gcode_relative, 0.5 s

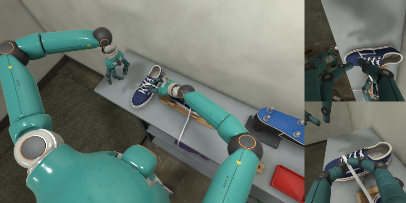R 499 190 902, 12 83 -54, 97 -21 -9, 14, tips 0 -17 146, 12 -8 133, -12 37 146. L 443 325 965, -1 -9 -100, 97 -25 2, 37, tips 0 13 146, 12 -72 147, -12 -11 146. Base. Camera 144 -131 1693, 31 31 -90, 54 -84 -10

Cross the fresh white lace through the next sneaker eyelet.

T1 G91 G1 X5.2 Y-55.3 Z86.2 A-10.9 B8.0 C-8.0 S13.5
T2 G91 G1 X0.2 Y9.4 Z14.3 A0.0 B0.0 C0.0 S37.5
